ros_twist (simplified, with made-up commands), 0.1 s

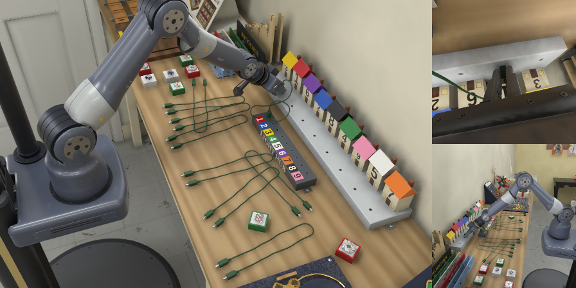R 718 180 900, 68 18 -71, -26 96 0, 11. Base. Camera 117 -913 1848, 24 68 -70, 94 -33 0

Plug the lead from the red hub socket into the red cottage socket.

twist: {linear: {x: 0.006, y: 0.001, z: 0.053}, angular: {x: 0.05, y: -0.10, z: 0.00}}
gripper: {position: 0.026}
cmd_vel: {linear: {x: 0.000, y: 0.000}, angular: {z: 0.00}}
